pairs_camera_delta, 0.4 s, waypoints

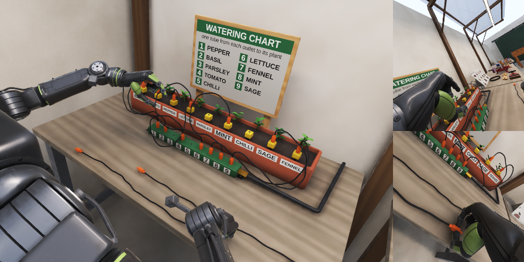R 46 302 745, -8 83 55, 56 -42 71, 4, tips 19 29 107, 21 52 108, 6 45 62, -10 43 56, -22 42 51. L -128 -108 883, 66 74 14, -73 57 38, 23, tips 15 -21 124, 15 -73 125, 6 -43 74, -10 -40 66, -21 -39 60. Base. Camera 664, 8 -83 -56

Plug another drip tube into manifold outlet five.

R: position x=-15 y=-76 z=-9 rotation rx=+2.1 ry=-11.2 rz=+2.1 grip=-4 thumb thumb_x=+0 thumb_y=+3 thumb_z=-2 index index_x=+0 index_y=-8 index_z=-6 middle middle_x=+0 middle_y=+0 middle_z=+0 ring ring_x=+0 ring_y=-1 ring_z=+0 little little_x=+0 little_y=+0 little_z=+0 | L: position x=+0 y=+0 z=+0 grip=+1 thumb thumb_x=+0 thumb_y=+0 thumb_z=+0 index index_x=+0 index_y=+0 index_z=+0 middle middle_x=+0 middle_y=+0 middle_z=+0 ring ring_x=+0 ring_y=+0 ring_z=+0 little little_x=+0 little_y=+0 little_z=+0 | base forward=+0 left=+0 turn_left=+0.0
